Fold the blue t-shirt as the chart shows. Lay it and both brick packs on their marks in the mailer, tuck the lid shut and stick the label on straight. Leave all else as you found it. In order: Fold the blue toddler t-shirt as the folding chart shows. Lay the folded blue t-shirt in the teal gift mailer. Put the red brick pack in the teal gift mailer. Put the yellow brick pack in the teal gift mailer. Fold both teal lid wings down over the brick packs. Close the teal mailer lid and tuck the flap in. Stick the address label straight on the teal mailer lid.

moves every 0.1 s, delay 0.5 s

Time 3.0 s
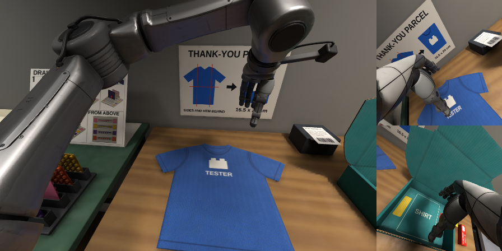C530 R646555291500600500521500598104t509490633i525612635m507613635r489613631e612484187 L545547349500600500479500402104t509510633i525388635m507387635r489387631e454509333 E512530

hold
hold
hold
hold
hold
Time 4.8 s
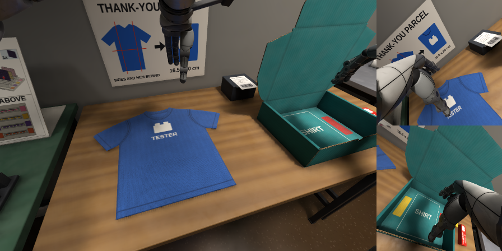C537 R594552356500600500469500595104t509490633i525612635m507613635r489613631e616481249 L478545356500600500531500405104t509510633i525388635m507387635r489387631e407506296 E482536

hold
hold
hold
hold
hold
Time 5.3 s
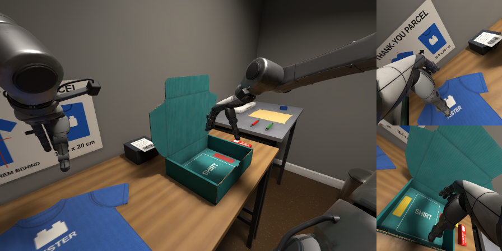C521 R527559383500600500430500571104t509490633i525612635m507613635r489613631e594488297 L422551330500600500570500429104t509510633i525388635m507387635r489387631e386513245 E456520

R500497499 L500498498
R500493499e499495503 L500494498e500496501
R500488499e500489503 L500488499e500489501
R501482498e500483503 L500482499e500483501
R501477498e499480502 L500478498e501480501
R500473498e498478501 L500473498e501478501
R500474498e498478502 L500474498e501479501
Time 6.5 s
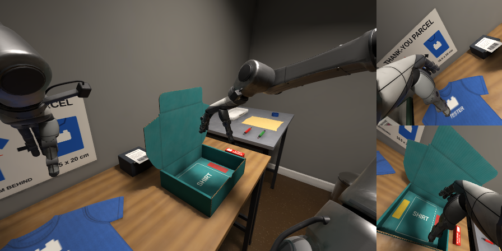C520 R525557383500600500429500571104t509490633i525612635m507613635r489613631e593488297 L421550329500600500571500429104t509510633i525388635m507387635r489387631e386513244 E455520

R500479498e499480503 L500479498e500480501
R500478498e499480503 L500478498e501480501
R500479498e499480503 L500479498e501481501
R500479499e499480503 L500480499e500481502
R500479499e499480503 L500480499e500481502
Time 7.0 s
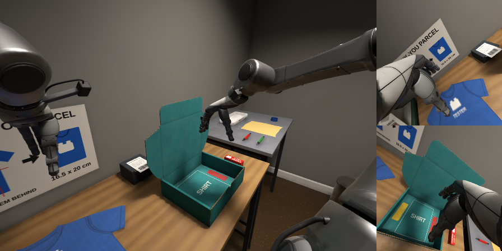C520 R525557383500600500429500571104t509490633i525612635m507613635r489613631e593488297 L421550329500600500571500429104t509510633i525388635m507387635r489387631e386512244 E455520

R500479498e500480503 L500479498e500481501
R500478498e500480502 L500478498e500480501
R501479498e499480503 L500479498e500481501
R501483498e500481504 L500483498e500483502
R500489498e500486505 L500489498e499488502
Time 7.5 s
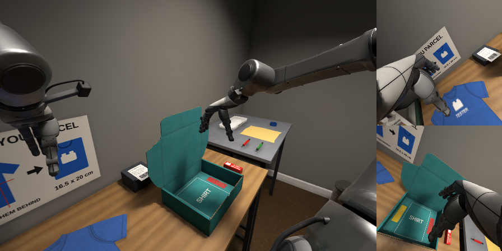C520 R525557383500600500429500571104t509490633i525612635m507613635r489613631e593488297 L421550330500600500571500429104t509510633i525388635m507387635r489387631e386512244 E455520

Re499493504 Le500495502
R500498499
hold
R500497498
hold
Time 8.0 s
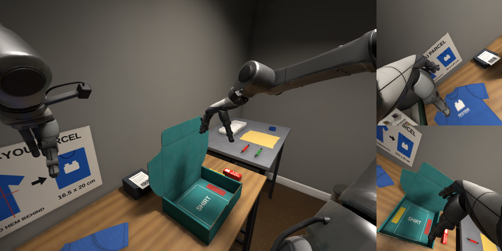C520 R525559383500600500429500571104t509490633i525612635m507613635r489613631e593488298 L421551329500600500571500429104t509510633i525388635m507387635r489387631e385513244 E455520

hold
B496500492
B488501476
B481503460
B475504448
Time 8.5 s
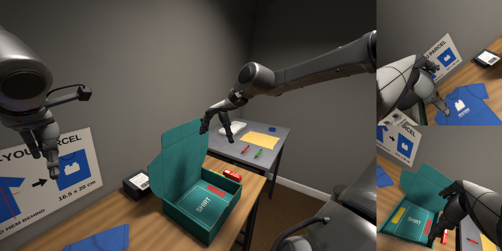C520 R525559383500600500429500571104t509490633i525612635m507613635r489613631e593488298 L421552329500600500571500429104t509510633i525388635m507387635r489387631e385513244 E455520

B470505439
L500499498 B468505436
B471505440
B475504449
B482503462
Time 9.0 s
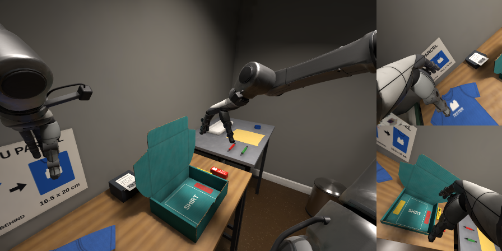C521 R526559382500600500429500571104t509490633i525612635m507613635r489613631e594488296 L422552329500600500571500429104t509510633i525388635m507387635r489387631e386513243 E455520

B490502479
hold
hold
hold
hold
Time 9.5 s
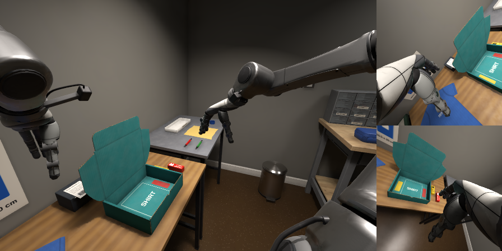C520 R525559383500600500429500571104t509490633i525612635m507613635r489613631e592488299 L421551330500600500571500429104t509510633i525388635m507387635r489387631e384514244 E455520

hold
hold
hold
hold
hold
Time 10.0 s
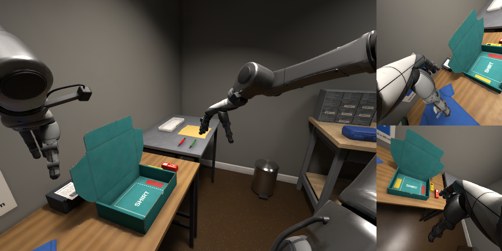C520 R525559383500600500429500571104t509490633i525612635m507613635r489613631e594488297 L421552329500600499571500429104t509510633i525388635m507387635r489387631e386513244 E455520

hold
E507503
E528511
E559524
E592538
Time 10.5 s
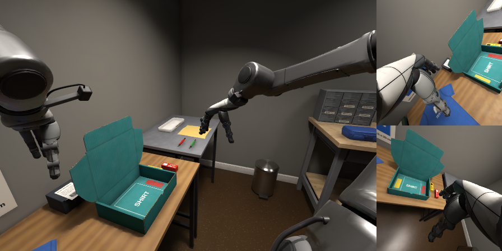C520 R525559383500600500429500571104t509490633i525612635m507613635r489613631e593488298 L421552329500600500571500429104t509510633i525388635m507387635r489387631e385513244 E455520

E619550
E638557
E645560
E640559
E624552
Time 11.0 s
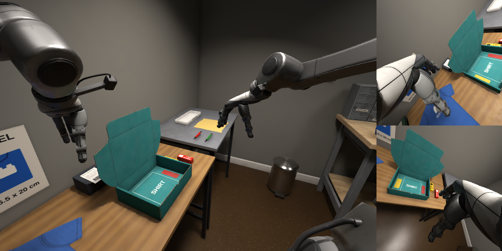C525 R557557375500600500445500584104t509490633i525612635m507613635r489613631e606486277 L445549344500600500555500416104t509510633i525388635m507387635r489387631e392511267 E467525

E597541
E562526
hold
hold
hold
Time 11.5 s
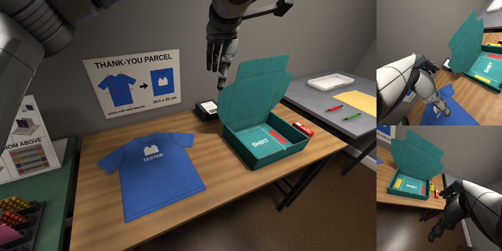C543 R644549299500600500516500599104t509490633i525612635m507613635r489613631e614479194 L540542353500600500484500401104t509510633i525388635m507387635r489387631e449504332 E510543

hold
hold
hold
hold
L499500499
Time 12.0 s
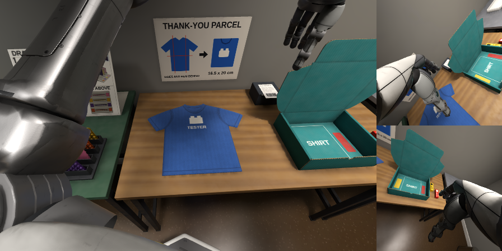C548 R656547268500600500537500593104t509490633i525612635m507613635r489613631e604477172 L566540342500600500463500407104t509510633i525388635m507387635r489387631e473502342 E522548

L499501496497500498500
L500504491494501496500e497505503
L502506486490501494500e495505504
L503508480486501492500e493508506
L503507475481501489500e489512508
L504505469476501487500e486514509
L504500464472499485500e484517510
L502492462467497484500e481519511
L501483461461495482500e477523512
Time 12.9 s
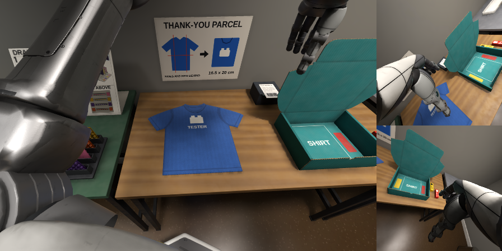C548 R655547268500600500537500593104t509490633i525612635m507613635r489613631e604477172 L567543337506599489462492408104t509510633i525388635m507387635r489387631e470504344 E522548

L499471463456492482500e474525512
L497459470451489482500e472527511
L494448482447486483500e468529510
L491441498443484485500e467530508
L488439518439481487500e466531506
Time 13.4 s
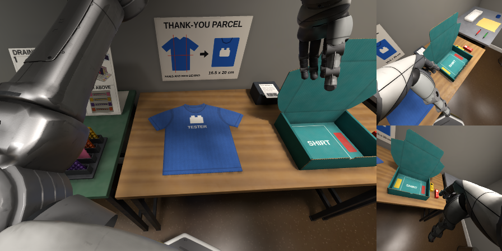C548 R656547268500600500537500593104t509490633i525612635m507613635r489613631e604477172 L571541317531576443457458420104t509510633i525388635m506387635r489387631e460512349 E522548

L485442539435479489500e464532504
L481452560432477492500e463533502
L477469579430475495500e463532499
L472492592430474497500e463531496
L466518598430473499500e463530494
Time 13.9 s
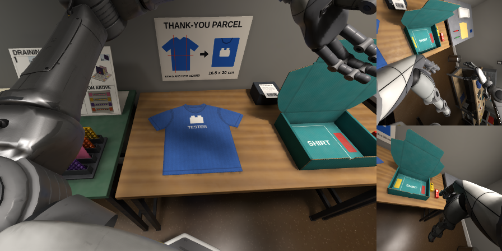C548 R656547268500600500537500593104t509490633i525612635m507613635r489613631e604477172 L571512307563490423452417472104t509510633i525388635m506387635r489387631e444525353 E522548

L460544596430471501500e462528491
L454568587431470504500e462525489
L448592571432470508500e464521487
L441601551436469509500e467518486
L439598533442470510500e471512486
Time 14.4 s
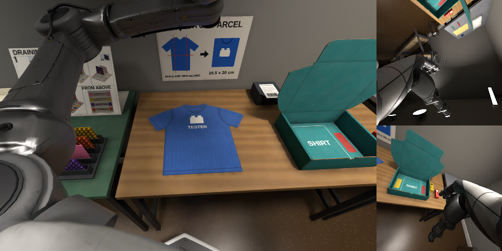C548 R656547268500600500537500593104t509490633i525612635m507613635r489613631e604477172 L560494350576437517438439549104t509510633i525388635m506387635r489387631e423539351 E522548

L442585519448473510500e478509488
L448567508454477508500e484505491
L456550501460480506500e489505493
L462539496464483504500e492503495
L468528491467486503500e494502496
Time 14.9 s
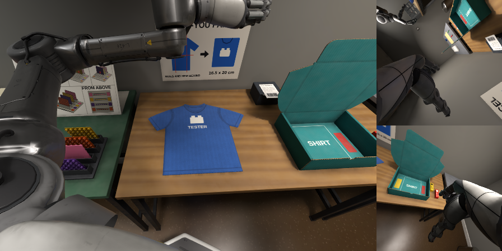C548 R656547268500600500537500593104t509490633i525612635m507613635r489613631e604477172 L532541392543521588411498545104t509510633i525388635m506387635r489387631e404549344 E522548

L472523486470489503500e494504496
L477517484474491502500e496502497
L480514483477493502500e496503497
L484508483480495502500e497501498
L487506484483496502500e497502498
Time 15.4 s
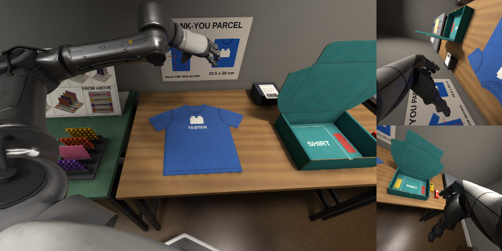C548 R656547268500600500537500593104t509490633i525612635m507613635r489613631e605477172 L506575393509584554400508505104t509510633i525388635m506387635r489387631e396552339 E522548

L490503486486497501500e499503499
L493501490490498501500
L495501493494499501500
hold
L499499499499500500500
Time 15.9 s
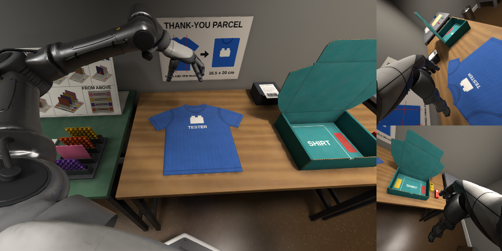C548 R656547268500600500537500593104t509490633i525612635m507613635r489613631e605477172 L495584383501599513401503488104t509510633i525388635m506387635r489387631e393553337 E522548

L499499499
hold
hold
hold
hold
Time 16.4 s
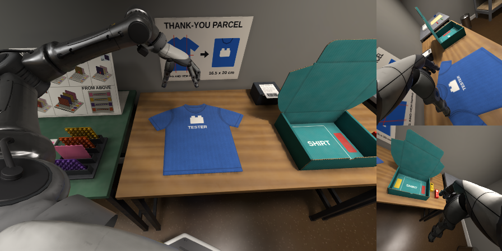C548 R656547268500600500537500593104t509490633i525612635m507613635r489613631e605477172 L492585378500600500401500486104t509510633i525388635m506387635r489387631e392554336 E522548

L499498499
hold
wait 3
R498500502502499501500
R495500507504497502500
R493501513507496503500e512509499
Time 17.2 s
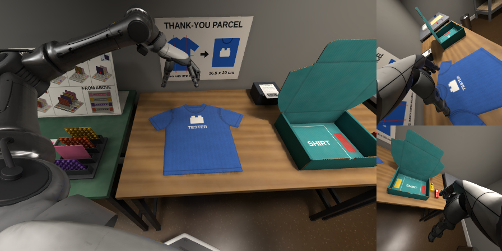C548 R656547268500600500537500593104t509490633i525612635m507613635r489613631e605477172 L492585378500600500401500486104t509510633i525388635m506387635r489387631e392553336 E522548

R490502519510494505500e516512499
R487501523512493506500e522518498
R486500528514492507500e527524497
R484499532517491509500e531529499
R481498536519491510500e534533502
R478497540520491510500e537537506
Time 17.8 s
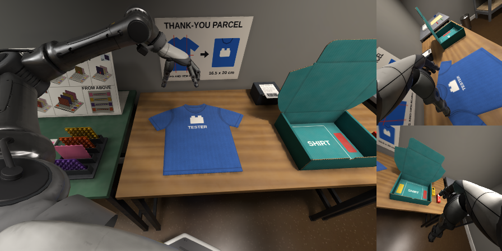C548 R653548274494599510531493595104t509490633i525612635m507613635r489613631e609481171 L492585378500600500401500486104t509510633i525388635m506387635r489387631e392553336 E522548

R476497542519492511500e538541511
R473497544519492511500e539545517 L499500499
R468498546517492512500e539546524
R462502547514493513500
R455506547511492512500
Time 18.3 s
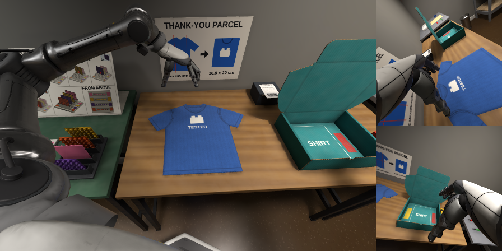C548 R643547294475589537519467593104t509490633i525612635m507613635r489613631e626496171 L492585378500600500401500486104t509510633i525388635m506387635r489387631e392553336 E522548

R444509547508490511500e530543550
R432513544504488510500e525540558
R419517538499485507500e519535566
R409520529496482503500e512533571
R405519520496480498500e505528573
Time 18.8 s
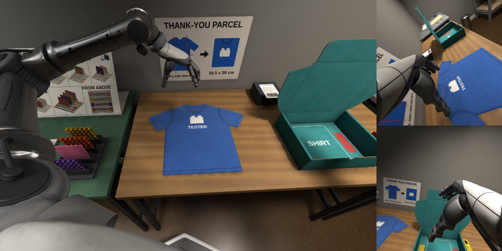C548 R623547320449568553515447583104t509490633i525612635m507613635r489613631e645520186 L492585378500600500401500486104t509510633i525388635m506387635r489387631e392553336 E522548

R406520511497479490500e498522573
R414518506499479483500e490516574
R421516500500478480500e483513573
R426513492502476478500e478508569
R431512484504474478500e473505565 Le501501501
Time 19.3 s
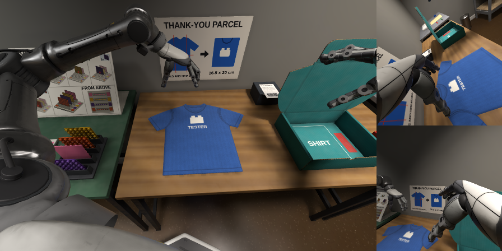C548 R578557338429563532494450586104t509490633i525612635m506613635r489613631e654538220 L492585378500600500401500486104t509510633i525388635m506387635r489387631e392553336 E522548

R437511478505473478500e470504560
R443510473505473479500e466501556
R451508470505473481500
R459507469505473483500e465497543
R466506470505474485500e467503537
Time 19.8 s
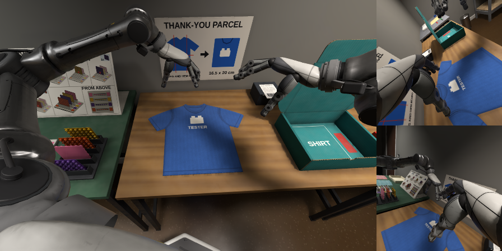C548 R536567335449586505442461571104t509490633i525612635m506613635r489613631e644544258 L492585378500600500401500486104t509510633i525388635m506387635r489387631e392553335 E522548

R473505472504477487500e469501531
R480504474503480489500e473496524
R484503477503482491500e478498519
R488501482503486493500e481498515
R492500487502490495500e485499511
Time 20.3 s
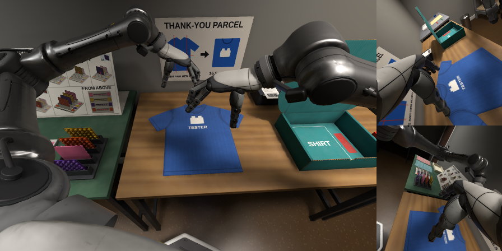C548 R512573320482598497405484527104t509490633i525612635m506613635r489613631e626543284 L492585378500600500401500486104t509510633i525388635m506387635r489387631e392553335 E522548

R496501492501494497500
R499499496500497499500
hold
hold
hold
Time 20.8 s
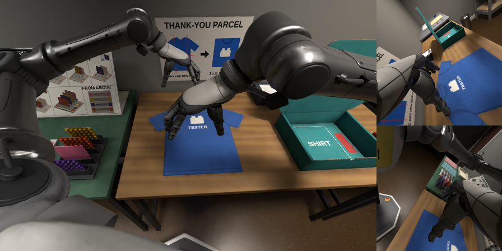C548 R504575309499600500400499497104t509490633i525612635m506613635r489613631e614541294 L492585378500600500401500486104t509510633i525388635m506387635r489387631e392553335 E522548

hold
R501500498
R501499497
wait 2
R499504500t500501500i500499500m500499500r500499500 L500502502t500499500i500501500m500501500r500501500
R497509502t500505501i500498501r500496500 L500507507500501500500t500495501i500503501r500504500
R494514504t500520504i500489503m500493501r500495500 L499512512500502500500t500480504i500511503m500507501r500505500
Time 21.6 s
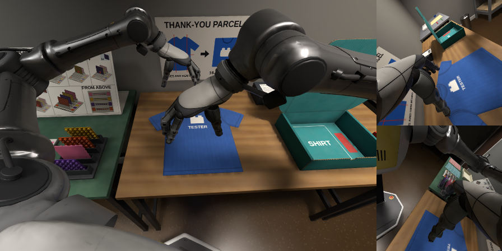C548 R504575308500600500400500494104t509490633i525612635m506613635r489613631e613541294 L492585378500600500401500486104t509510633i525388635m506387635r489387631e392553335 E522548

R492519506t501503500i500497500m500497500r500498500 L499516516500503500500t501497500i500503500m500503500r500502500
R491524507t500501499i500497500m500496500r500497500 L499519519500503500500t500499499i500501499m500504500r500503500
R491526507t500497498i500501499m500495500r500495500 L498521520501503500500t500503497i500499498m500504499r500505500
R492528506i500498499m500496500 L499523519501503500500t500499499i500503499
R492529506t501503500i500496500m500495500r500494500 L499523517501502500500t501496500i500506500m500505500r500506500
